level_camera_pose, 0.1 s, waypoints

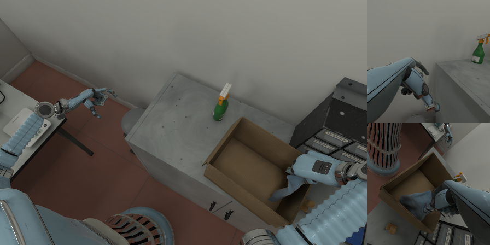R 362 681 137, 47 87 -13, -70 46 55, 0, tips 18 80 126, 19 95 128, 7 71 80, -10 65 58, -22 62 51. L -374 860 512, 58 78 -23, -52 14 -84, 64, tips 16 -29 126, 16 -149 127, 7 -69 82, -10 -63 72, -21 -60 63. Camera 927, -1 90 44, 100 2 0
R590670284547587487430546555000t500500500i500500500m500500500r500500500l500500500 L407715378558578477448514416064t500500500i500500500m500500500r500500500l500500500

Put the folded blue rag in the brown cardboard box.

R587680287547587486430547555000t500522490i504474488m500498497l501500500 L407715378558578477448513416065t500501501r501500500l501500499
